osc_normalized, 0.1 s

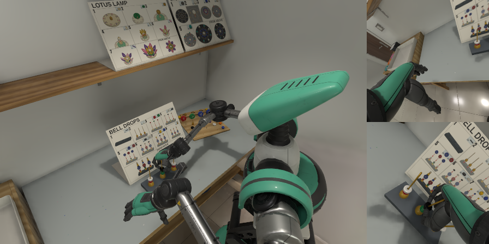R 523 -44 63, 1 1 -100, 97 -23 1, 10, tips 18 29 107, 19 63 108, 7 45 63, -10 43 56, -22 42 51. L 415 299 231, -1 0 -100, -100 0 1, 96, tips 15 12 123, 21 -106 124, 4 -106 125, -13 -107 122, -28 -104 102. Base. Camera 180 654 883, 26 -78 -56, -95 -31 0

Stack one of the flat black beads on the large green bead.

[0.000, 0.000, 0.000, 0.000, 0.000, 0.000, 0.87, 0.004, -0.018, 0.008, -0.003, 0.020, 0.012, 0.000, 0.000, 0.000, 0.000, 0.000, 0.000, 0.000, 0.000, 0.000, 0.000, 0.000, 0.000, 0.000, 0.000, 0.000, -1.00, 0.000, 0.000, 0.000, 0.000, 0.000, 0.000, 0.000, 0.000, 0.000, 0.000, 0.000, 0.000, 0.000, 0.000, 0.000, 0.000, 0.000, 0.000]
